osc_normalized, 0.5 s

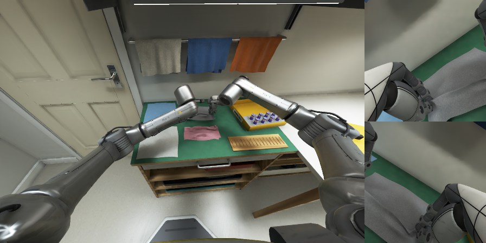R 708 -227 54, 5 6 -100, 100 -4 4, 0, tips 17 39 132, 24 49 134, 8 50 135, -11 52 132. L 708 -64 56, 2 -3 -100, -100 -3 -2, 0, tips 18 -48 132, 25 -61 137, 6 -56 134, -12 -51 132. Base. Head -4 45. Camera 137 -7 562, 70 -4 -72, -6 -100 0

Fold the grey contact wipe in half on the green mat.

[-0.067, -0.002, 0.128, 0.000, 0.000, 0.000, 1.00, 0.000, 0.000, 0.000, 0.000, 0.000, 0.000, 0.000, 0.000, 0.000, 0.000, 0.000, 0.000, -0.068, -0.001, 0.127, 0.000, 0.000, 0.000, 1.00, 0.000, 0.000, 0.000, 0.000, 0.000, 0.000, 0.000, 0.000, 0.000, 0.000, 0.000, 0.000, 0.000, 0.000, 0.000, 0.000, 0.000]
